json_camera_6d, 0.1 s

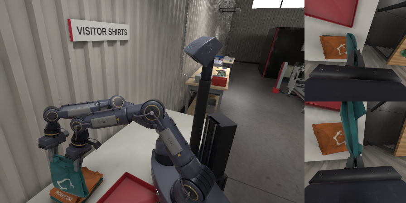R -482 279 800, -7 98 17, -32 14 -94, 8. L -343 303 754, -19 95 26, -33 19 -93, 7. Base. Camera 889, 4 -92 -39
{"right": {"position": [-0.482, 0.279, 0.800], "rotation": [0.946, 0.116, -0.304, -0.318, 0.140, -0.938], "gripper": 0.008}, "left": {"position": [-0.343, 0.303, 0.754], "rotation": [0.927, 0.256, -0.274, -0.326, 0.188, -0.926], "gripper": 0.007}, "base": [0.000, 0.000, 0.000]}

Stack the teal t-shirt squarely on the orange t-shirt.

{"right": {"position": [-0.499, 0.284, 0.795], "rotation": [0.946, 0.121, -0.300, -0.312, 0.103, -0.944], "gripper": 0.004}, "left": {"position": [-0.360, 0.308, 0.750], "rotation": [0.928, 0.259, -0.268, -0.313, 0.153, -0.937], "gripper": 0.004}, "base": [0.000, 0.000, 0.001]}
